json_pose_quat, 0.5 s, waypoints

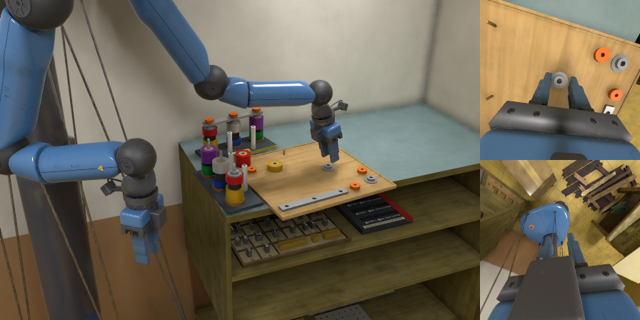R 239 -239 124, 0 0 -100, -15 -99 0, 30. L 586 432 54, 19 17 -97, 66 -75 0, 35. Base. Camera 623 -1094 808, -19 87 -46, 98 20 -1
{"right": {"position": [0.239, -0.239, 0.124], "rotation": [0.001, -0.997, 0.075, 0.000], "gripper": 0.030}, "left": {"position": [0.586, 0.432, 0.054], "rotation": [0.045, -0.928, -0.351, -0.117], "gripper": 0.035}, "base": [0.000, 0.000, 0.000]}

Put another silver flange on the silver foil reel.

{"left": {"position": [0.587, 0.431, 0.028], "rotation": [0.044, -0.930, -0.347, -0.117]}}
